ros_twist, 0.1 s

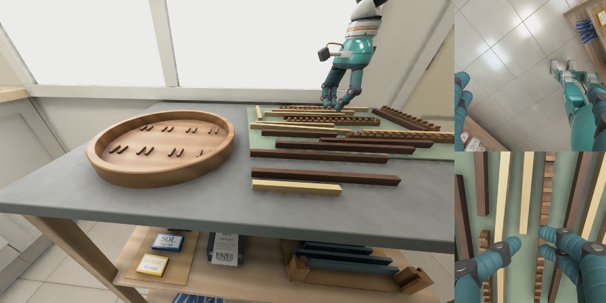R 254 -585 80, -1 1 -100, 74 -68 -1, 19, tips 0 -19 146, 12 17 147, -12 17 147. L 320 403 312, 0 -1 -100, 0 -100 1, 126, tips 0 75 145, 12 -74 147, -12 -74 147. Base. Head -46 33. Camera 170 -64 195, 59 -61 -54, -72 -70 0

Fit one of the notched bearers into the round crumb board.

right_twist: {linear: {x: -0.019, y: -0.087, z: -0.039}, angular: {x: -0.04, y: -0.01, z: -0.30}}
right_gripper: {position: 0.019}
right_thumb: {thumb_x: 0.000, thumb_y: 0.000, thumb_z: 0.000}
right_index: {index_x: 0.000, index_y: 0.000, index_z: 0.000}
right_middle: {middle_x: 0.000, middle_y: 0.000, middle_z: 0.000}
left_twist: {linear: {x: 0.000, y: 0.000, z: 0.000}, angular: {x: 0.00, y: 0.00, z: 0.00}}
left_gripper: {position: 0.126}
left_thumb: {thumb_x: 0.000, thumb_y: 0.000, thumb_z: 0.000}
left_index: {index_x: 0.000, index_y: 0.000, index_z: 0.000}
left_middle: {middle_x: 0.000, middle_y: 0.000, middle_z: 0.000}
cmd_vel: {linear: {x: 0.000, y: 0.000}, angular: {z: 0.00}}
head: {pan: 0.00, tilt: 0.00}
